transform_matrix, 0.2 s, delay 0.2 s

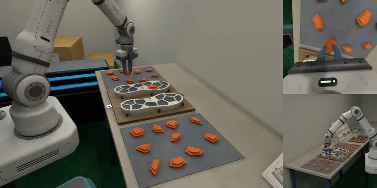R 551 136 63, 1 1 -100, 100 4 2, 25. Base. Camera 27 -656 456, 54 68 -50, 79 -61 2
matrix: -0.043 0.999 0.015 0.551 0.999 0.043 0.011 0.136 0.010 0.015 -1.000 0.063; gripper: 0.025
base: 0.000 0.000 0.000

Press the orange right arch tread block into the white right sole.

matrix: -0.687 0.726 0.036 0.520 0.727 0.686 0.027 0.064 -0.005 0.045 -0.999 0.069; gripper: 0.022
